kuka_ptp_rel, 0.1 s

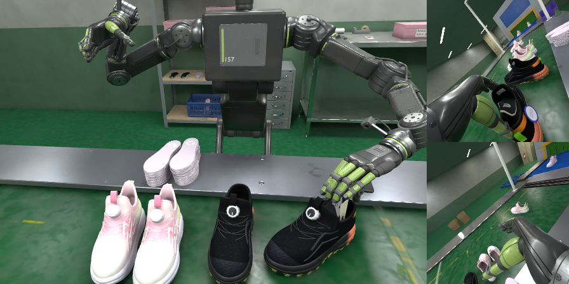R joints -2 62 47 144 -118 83 -71, 396 -345 395, 72 56 -41, 60 -80 -5, 96, tips 15 -12 123, 21 106 124, 4 106 125, -13 107 122, -28 104 102. L joints 56 50 -59 66 130 -48 -74, 601 247 102, 25 -38 -89, -47 75 -46, 96, tips 15 13 123, 20 -104 125, 4 -102 125, -12 -103 122, -28 -101 104. Torso joints 397. Camera 1147 40 513, -88 -13 -46, -13 99 -3

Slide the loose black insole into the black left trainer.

L: PTP_REL {A1 0.84, A2 -0.06, A3 -0.96, A4 -0.06, A5 -1.20, A6 -0.37, A7 1.33}
L: GRIP(84.9)
L: SET_index({index_x 0.0, index_y -1.7, index_z -0.7})
L: SET_middle({middle_x 0.0, middle_y 1.6, middle_z -0.3})
